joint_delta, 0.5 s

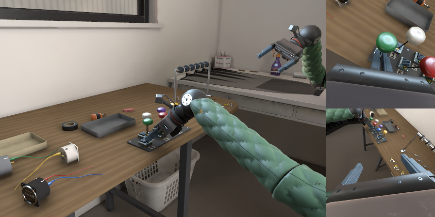R joints 47 44 -42 141 -132 73 6, 622 -57 271, 61 59 -53, 80 -47 38, 110. L joints 34 44 -30 98 26 -68 -142, 920 426 39, 71 10 -69, 15 -99 0, 7. Torso joints 620. Camera 495 1114 414, 46 -83 -31, -87 -49 2

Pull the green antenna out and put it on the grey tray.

L501501500502501498500493
